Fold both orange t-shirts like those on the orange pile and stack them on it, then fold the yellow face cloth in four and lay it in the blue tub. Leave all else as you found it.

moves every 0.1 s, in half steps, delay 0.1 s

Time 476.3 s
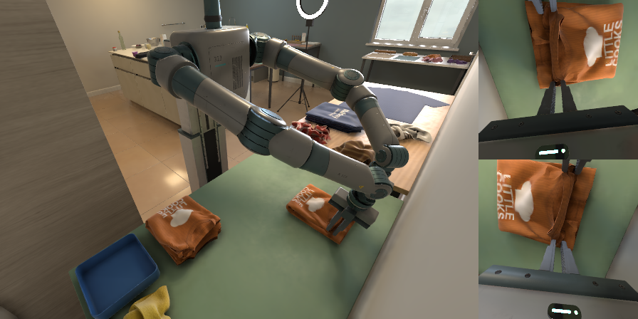C535 R577666375483597517573524436014e512563375 L605666406482597517428476565014e603566472

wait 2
R501496497 L502496499499500498500
R505496493499500498500 L508496493
R514494488496500497500 L515494485495500496500
R518492483495502496508 L520490482495500496508
R520486482494502494500 L520486482494500494500
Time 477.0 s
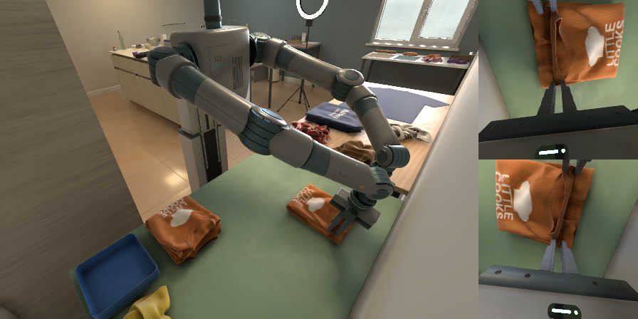C535 R578666374483597516573523436014e512563376 L606666405483597516427477565014e602566471

R516480484493500492500 L516480484493500492500
R512472489491500491500 L512472489492500490500
R505466493491500491515 L505466493492500490508
R500462496491500491500 L504462498491500491500
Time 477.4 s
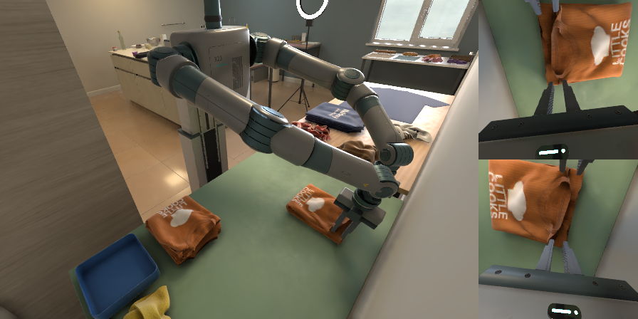C535 R581663371487598513573518435022e513562376 L609663402487598513427482566022e603564471

R497462499492500490500 L498462501491500491500
R495462503493500492500e486462475 L496462505491500491500
R492464507493500492500e485460476 L494462506492500490500e521466521
R490462510493500492500 L487464509493500492500e519468522
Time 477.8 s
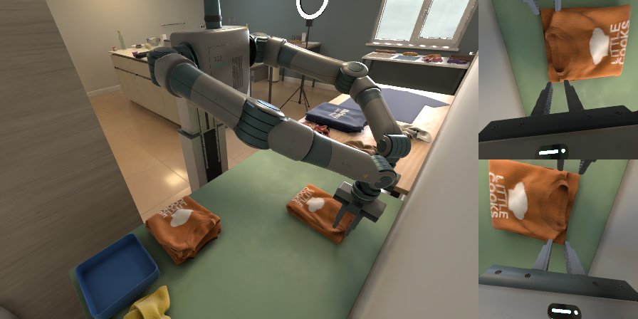C535 R582658370492599508574512434030e509555370 L610658401492599508426489566030e607559475

R488464511493500492500 L488464511493500492500e518468520
R486468512493500492500 L486470512493500495500e517476523
R485476510494500494500 L488476511495500496500
R490484508 L490484508496500497500
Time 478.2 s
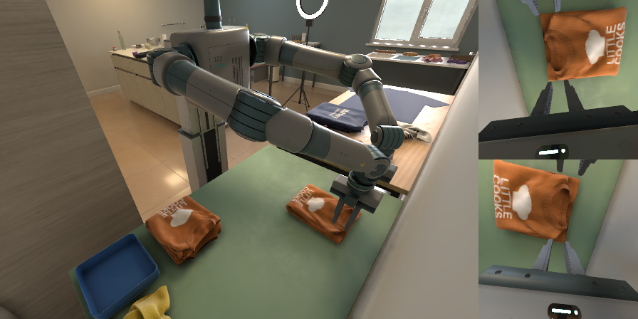C535 R580652372496600504574506433030e506548366 L608652403496600504426495567030e611553480

R494490506
hold
hold
hold
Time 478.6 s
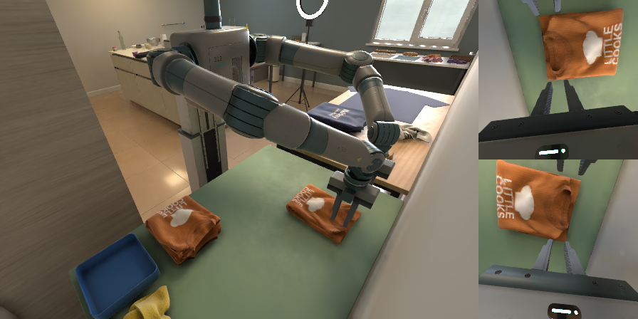C535 R579651372497600503575504433030e504545364 L608651403498600502426497567030e612551481

R496496500500508500512 L499496503498492501512
R495494498502516499500 L500494504498486501500
R494492497504526498500 L501492506497476504500
R492490498505532497500 L502490508497470504500
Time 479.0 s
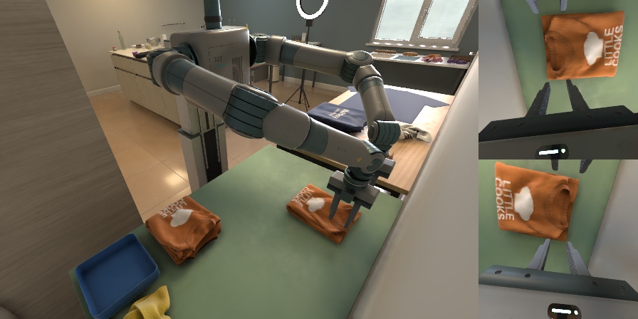C535 R579650372498600503571504430042e504545364 L608650404497600502423497563042e612551482

R490492499504538495500 L500490509497464504500
R490492499504540495500 L500492509496462505500
R490494499505542497500e485496490 L500492509496462505500
R490494499505540497500 L500494509496462505500
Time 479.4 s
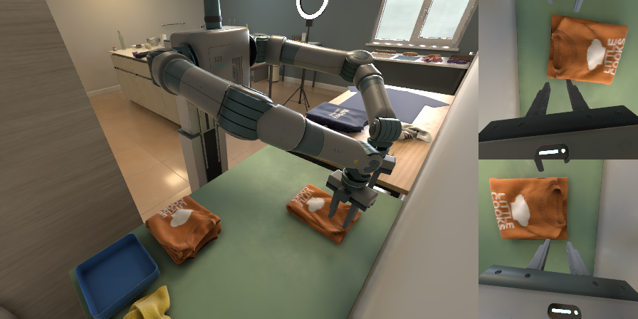C535 R578649372501600506556504417042e501545361 L608649405495600499412496548042e614551485

R489494501505540497500 L499494507496462505500
R491494500505540497500 L500496509497462506500e507500517
R490494499505542497500 L498496508497462506500
R490496503505542497500 L498496508497462506500
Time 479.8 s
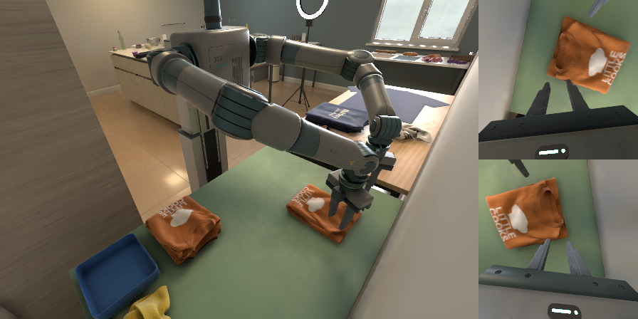C535 R577649371504600508536506407042e498543359 L609649406492600496404494528042e616551489

R490498503505542497500 L497496506496464505500
R490498503505540497508 L497496506496462505508
R493498504505540497500e490496494 L494498506496462505500
R494498506505540497500 L494498506498462505500
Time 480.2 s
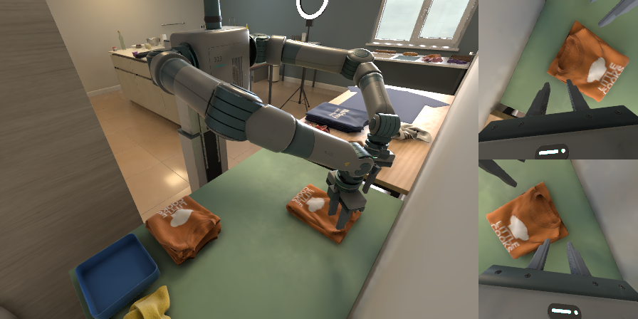C535 R576649372507599510514509401050e495542357 L608649407491599492401491508051e617551492

R492500507506540499500 L492500507501462506500
R491502509507540501500 L492500507501460506500
R491502509508542502500 L489502506502460508500
R492502511508542502500 L489504506502460508500
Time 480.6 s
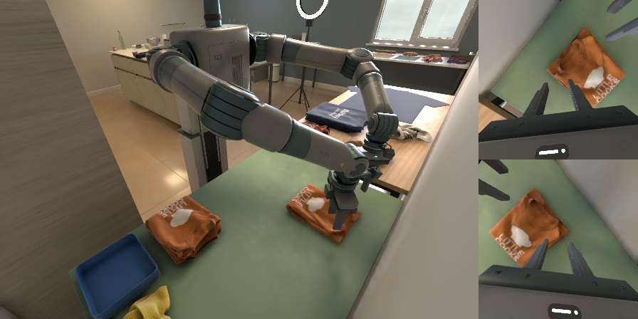C535 R575649373510599511492512401050e493541356 L607649408490599490402488486050e618551494

R492504514506540503500 L488506507502460508500
R492506514506540503500e503502501 L486508508502460508500
R492508514506540503500e504502503 L485508506502460508500e501508502
R493510513508540502500e504502503 L487510505502460508500
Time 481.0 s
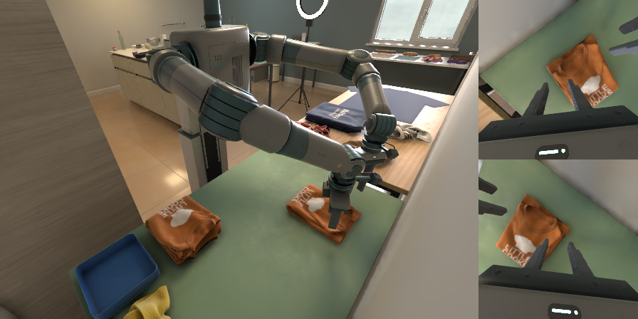C535 R574650374511599512469515406050e493541355 L606650408488599488408484465050e618552496

R493510513508540502500e500510500 L489510504502458508500
R493514513508540502500e501510502 L488514502501458506500
R493520513508540502500 L489518504502458508500
R498518508508540502500 L489518501501460506500
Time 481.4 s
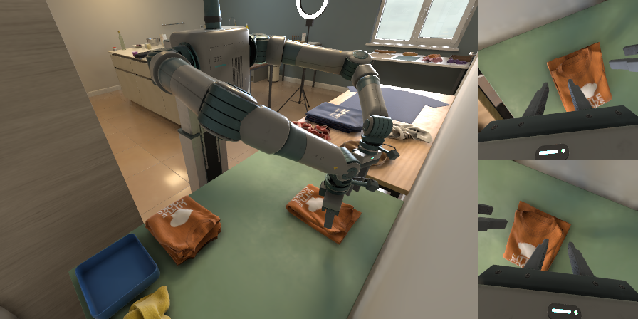C535 R573652376512598514449519416050e492541355 L604652409486598486419481445050e619553497

R498526508505536502500 L492526502503466505500
R498534505504528503500 L494534501503474505500
R500540504503518501500 L495540498502484504500
R499542503 L496542500
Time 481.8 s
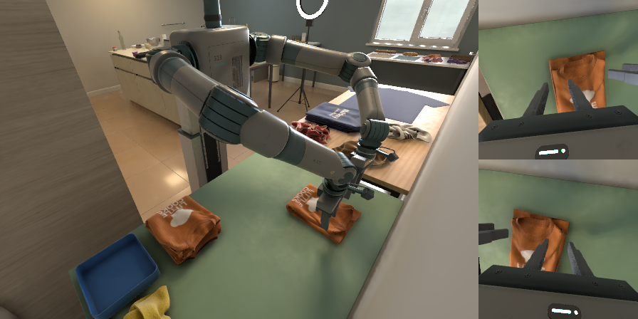C535 R573657377514598515434520428050e493543356 L603657409486598485431480431050e618555497

R499530503 L497530499
R498516501
R498504501 L498504501
hold
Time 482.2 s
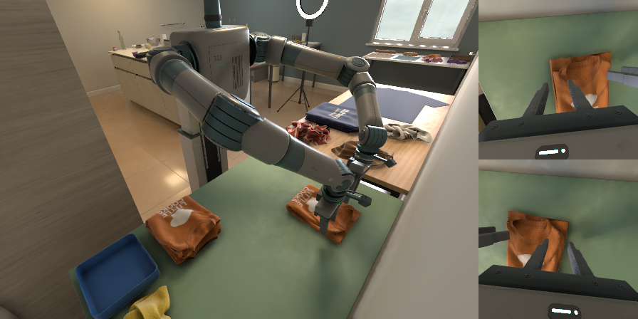C535 R573662377514598515432521430050e493547356 L603662409485598485433479429050e617559496

hold
hold
R498504501 L498504501
R496510502 L496510502
R497518504 L496518500
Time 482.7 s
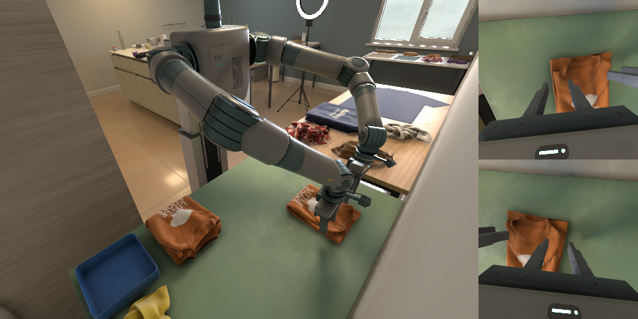C535 R573662377514598515432521430050e493548356 L603662409486598485433479429050e617560496

R496524505 L494524501
R496530505 L494530501
R496530505e509526509 L495532503
R497526504e510522510 L496528502499500498500e493518492
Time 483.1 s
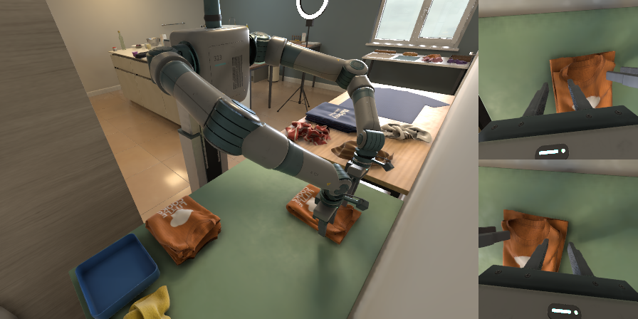C535 R573666378514598515432521430050e494551357 L602666409485598485433479429050e616562496

R497522504499498498500 L496522502
hold
hold
R496500502500500500500
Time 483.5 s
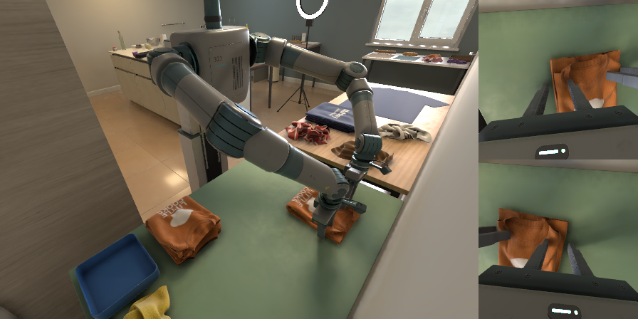C535 R573670378515598515433521429050e495553358 L602670409486598485432479429050e616564495

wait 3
R499502503 L498502501
R499506503 L498506501
R499510503
R498510501
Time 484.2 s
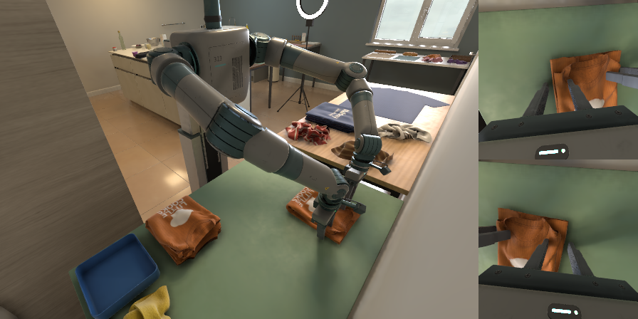C535 R573671378514598515433521429050e495554358 L602671409486598485432479429050e616565495

R498508501
L498500501
R498506501 L498502501
R498504501
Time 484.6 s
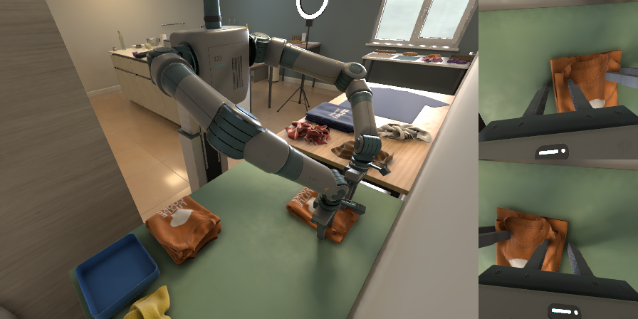C535 R573671378514598515433521429050e495554358 L602671409486598485432479429050e615565495

R499504503500500500491 L497502499500500500491
R502502504 L496502497
R504502507502500499490 L493502495500500500488
R504500507 L493500495
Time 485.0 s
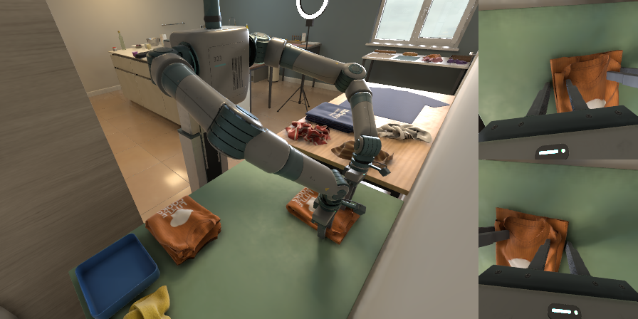C535 R573672378514598515433520429041e496555359 L602672409486598485432479429041e615566494

R504500507499500498491 L493500495500500500490
R504500507499500498500 L493500495
R502502508500500500490 L494502497500500500491
R502502508500500500500 L493500495
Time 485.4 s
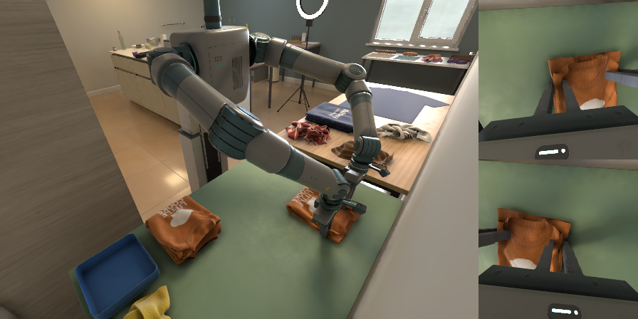C535 R574672379515598515433521429023e496555359 L601672408486598485432479429022e615566494

R501504506500500500493 L494502497500500500493
R503504505500500500493 L493502495500500500493
R500504504498500501495
R500504504498500501495
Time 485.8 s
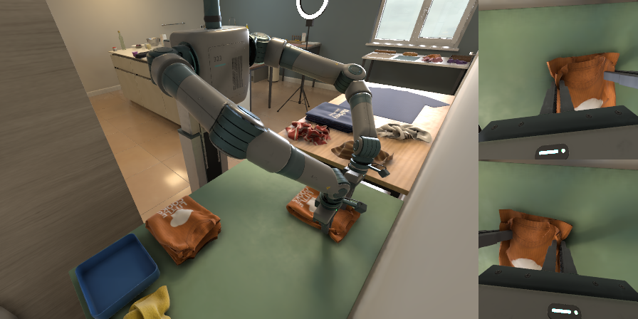C535 R575672380515598515433521429009e497555360 L600671407486598484433479429008e614566493

hold
L498504501
hold
hold
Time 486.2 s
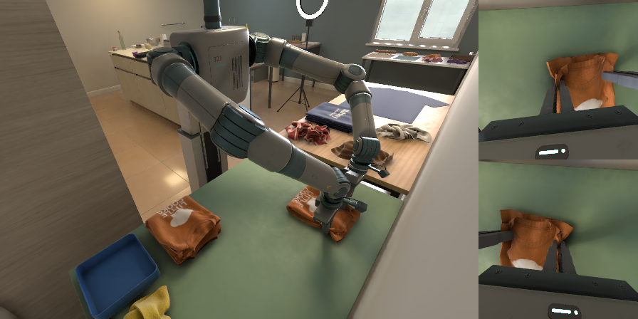C535 R575672381515598515433521429007e497555360 L600671406486598484433479429008e614566492

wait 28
R496492502 L497492504
R495478503501500502500 L497478504502500499500
R493458504 L497460506
R491442505500500500500 L493444508501500497500
R489430506499500498500 L490432510498500496500
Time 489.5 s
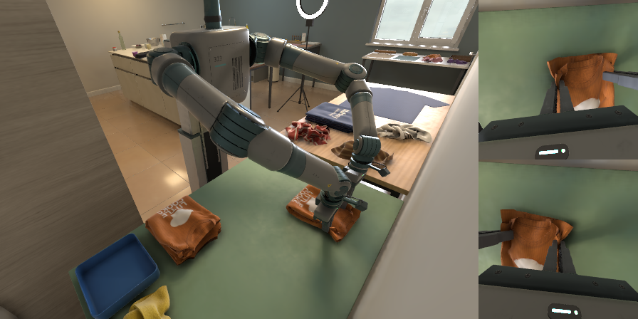C535 R575669381514598515432521429006e497553359 L600669407486598485433479429007e615565493

R485428510498500496500e491442487 L486426512
R484426513496500497500e489440488 L484426513496500497500
R484428516496500497500e490440490 L484428513496498497500
R484430516e487446489 L484432516e514456517
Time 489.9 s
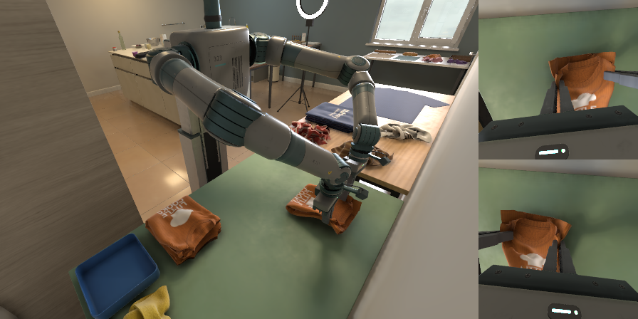C535 R573659382516598514433521429006e494544357 L598658408488598484432480429007e618558496

R482432517498502496500 L482432517498498496500
R478434519498502496500e480458488 L478432521498500496500
R474434523e471468484 L474434523498500496500
R472436524496500497500e468472483 L472434524496500497500
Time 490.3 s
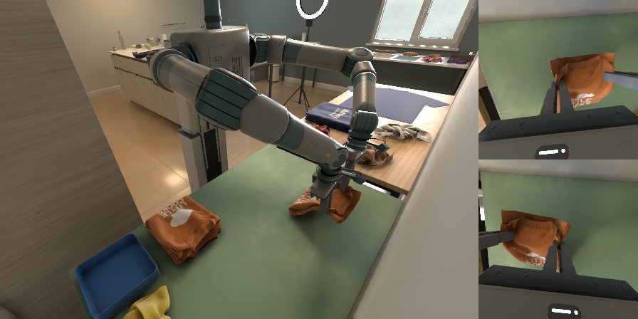C535 R571648385518598512432521429006e491534355 L595648410489598482433480429007e620550500

R471434525496500497500e473464488 L471436525496500497500
R471436525496500497500 L471436525
R472436527496502497500 L472438527498498496500
R472438527496502497500 L472438527498498496500
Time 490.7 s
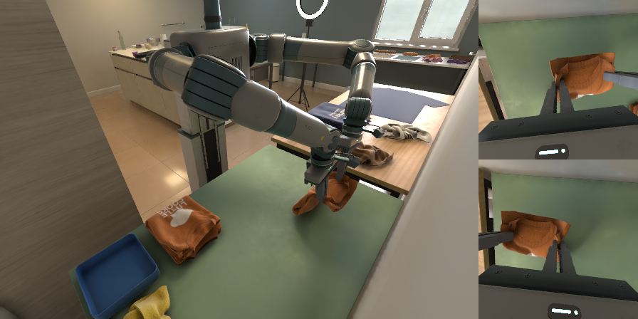C535 R567638388519598510433521429006e486528352 L591638414491598480432479429007e622544504

R470438528 L470438528
R470438528498500496500 L470438528498500496500
R468440529498500496500 L468440529498500496500e504462520
R468440529498500496500e480454502 L468440529496500497500e504462516
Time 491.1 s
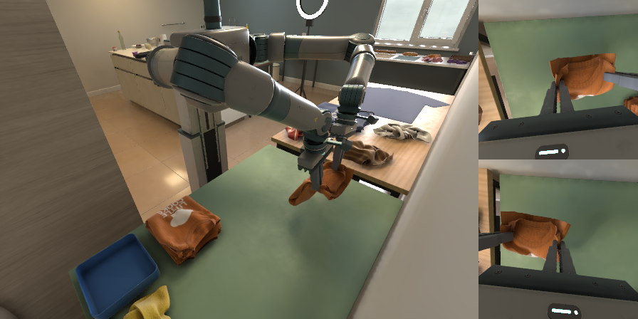C535 R563628392521597508432521429006e483520352 L587628419493597479433480429007e623538508

R468440529 L468440529
R466440530497500499500 L468440529499500498500
R466444530497500499500 L468442529498500496500
R470450528 L472450527
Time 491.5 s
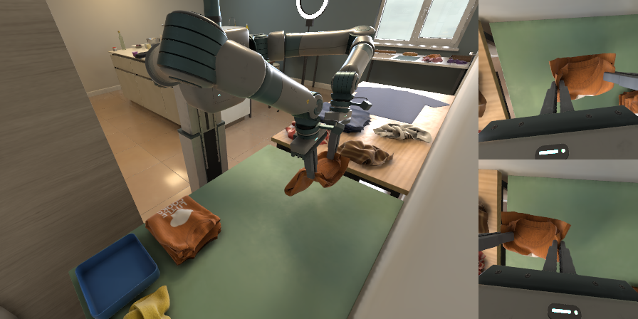C535 R558619397523597507433521429006e479512352 L582619423495597477432480429007e624532512

R476458522499502498500 L476458522
R484472516 L483474514
L489486509500500500500
hold
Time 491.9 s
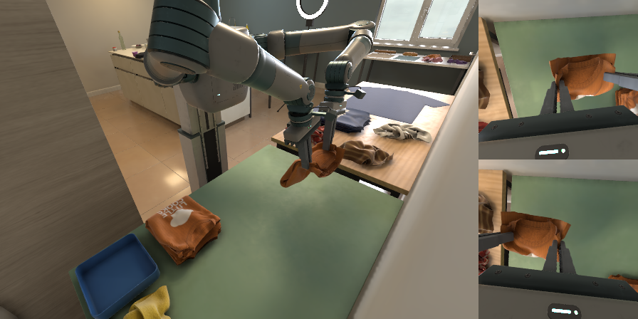C535 R554612401524597506432521429006e477507352 L578612427496597476432480429007e624528514

hold
L498498501
hold
hold
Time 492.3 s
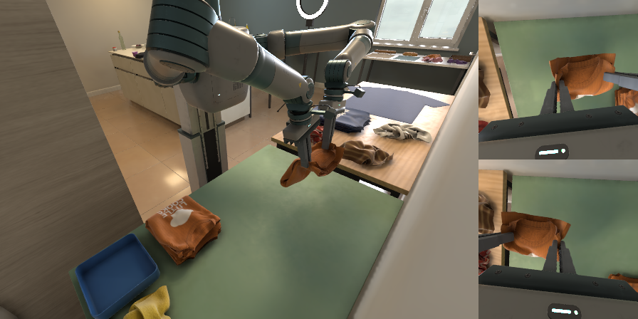C535 R554611401524597506432521429006e477507352 L578611427496597476432480429007e624527514

hold
hold
hold
hold
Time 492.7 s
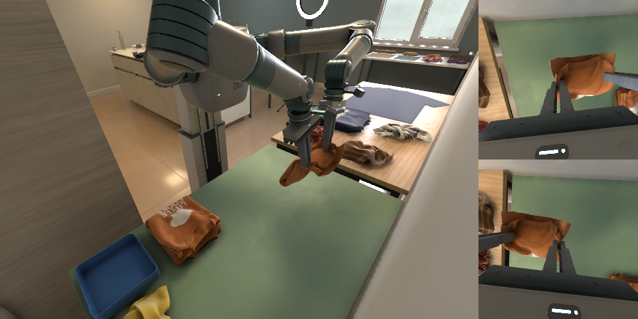C535 R554611401524597506432521429006e477507352 L578611427496597476432480429007e624527514

hold
B500499498
B500496487
B500491469
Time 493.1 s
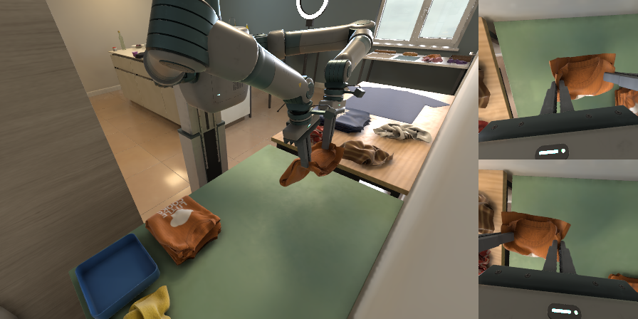C535 R553611401524597506432521430006e476507352 L578611427496597476432480429007e624528513

B499485451
B498481440
B498480437
B499482441
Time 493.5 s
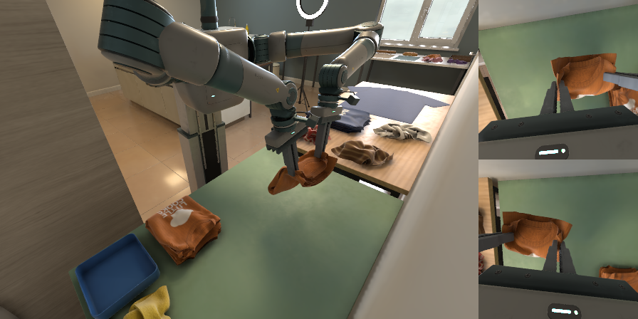C535 R537611387524597503424520438006e454507348 L564612410493597477424480438007e620528490

B499485452
B499491469
R506498506498500501500
hold
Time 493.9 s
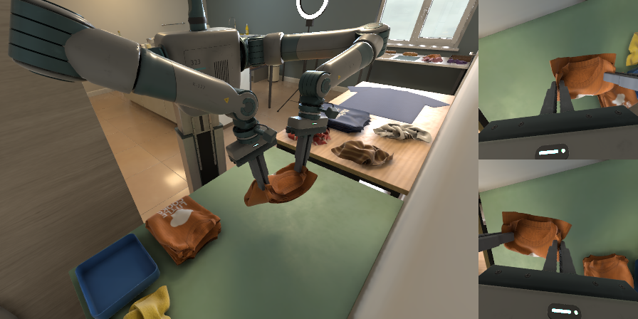C535 R515611374525597500417521449006e428507347 L545611393491597478416480449007e612527465

hold
hold
hold
hold
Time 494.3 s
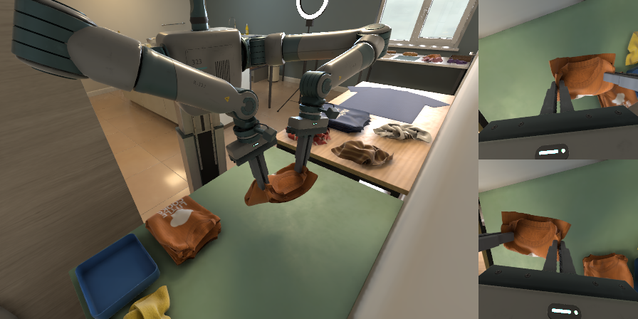C535 R516611375524597499416520449006e428506348 L546612393490597478416480449007e612528465

hold
hold
hold
hold
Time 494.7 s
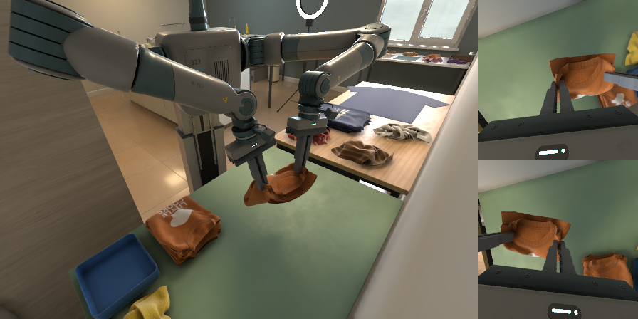C535 R515611374524597499416521449006e428506348 L545611393490597478416480449007e612528465

hold
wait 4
R498500501
Re505500497 L498500501e500500496
Re507498496 Le500496496
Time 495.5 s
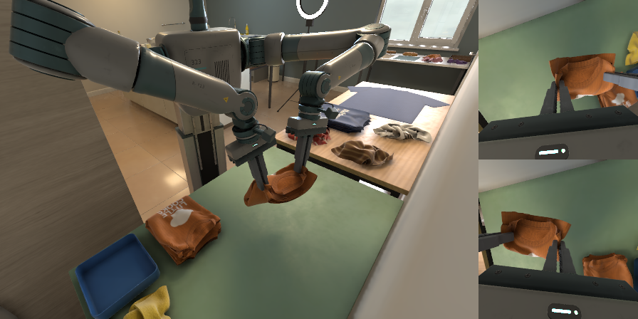C535 R515611374524597499416521449006e428506348 L546611393490597478416480449007e612528465

Re511492494 Le499492494
Re512492493 Le499488494
R497500504e514490492 Le498486492
Re514488492 Le498484492
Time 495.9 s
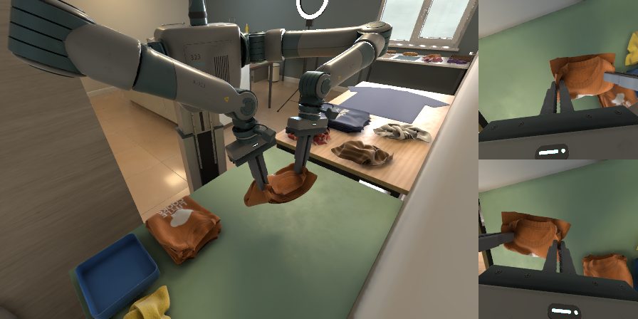C535 R515611374524597499416521449006e429505347 L545612393490597478416480449007e612526464

Re514486492 Le498482492
Re514486492 Le498482492
R498498501e515486494 Le498480492
Re512488493 Le497484495
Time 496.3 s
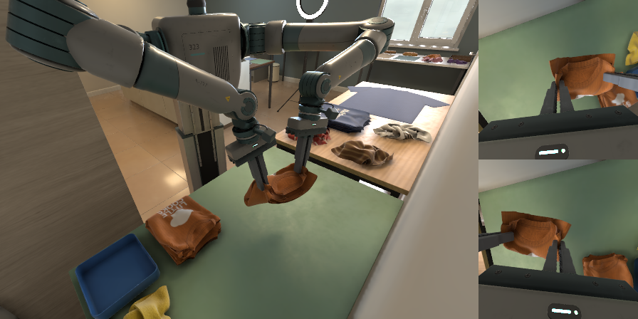C535 R515611374524597499416521449006e431503346 L546612393490597478416480449007e612523463

R498498501e513488495 Le496482493
Re511490496 Le497484495
Re510490497 Le497484495
Re508494498 Le496488497
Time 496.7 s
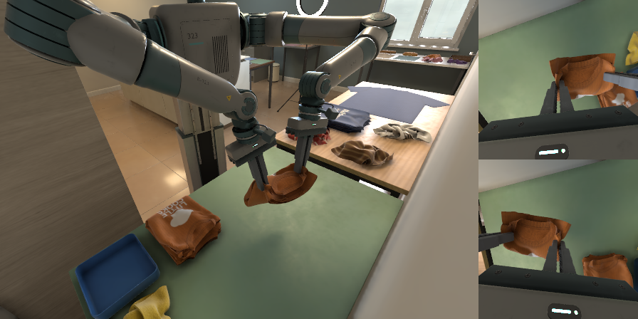C535 R515611374524597499416521449006e433500345 L546612393490597478416480449007e612520462

R496496502e505494497 L497496504e498492496
hold
hold
hold
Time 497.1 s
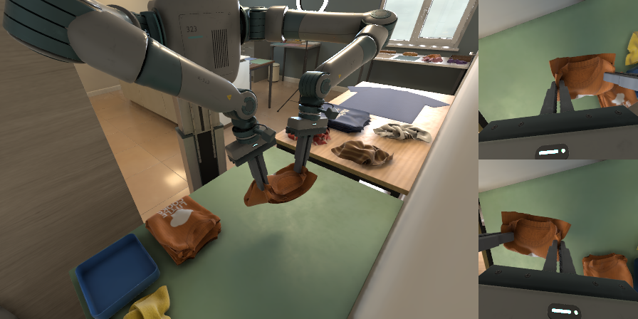C535 R515611374524597499416521449006e434499345 L546612393490597478416480449007e611518462

hold
hold
hold
hold
hold
L498498501
hold
hold
hold
R499498503
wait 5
R486496499 L485496502
R471494498500498500500 L470494500500498500500
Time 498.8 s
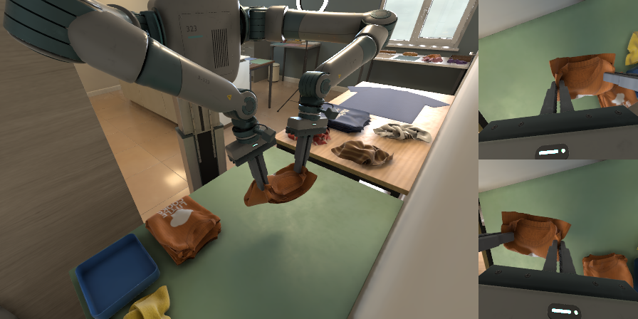C535 R515611374524597499416521449006e434499345 L545612393490597478416480449007e611518462

R451492495500496500500e443508488 L450490500500496500500
R437490494500494500500e423518485 L435490497500494500500
R426490490500494500500 L424488499500492500500
R424490491500492500500 L418490497500492500500
